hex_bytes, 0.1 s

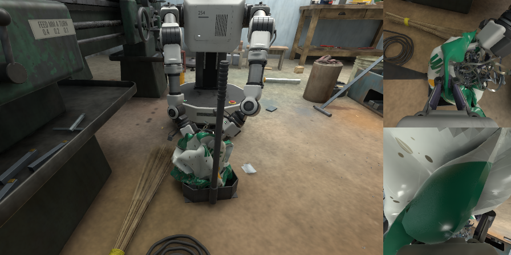R 37 554 705, 49 77 -41, 10 43 90, 91. L 84 465 642, -67 74 -8, -11 0 99, 1. Camera 733, 0 52 86, 100 0 0

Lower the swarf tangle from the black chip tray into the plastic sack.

80080080080080080025A800800800800800800FEE
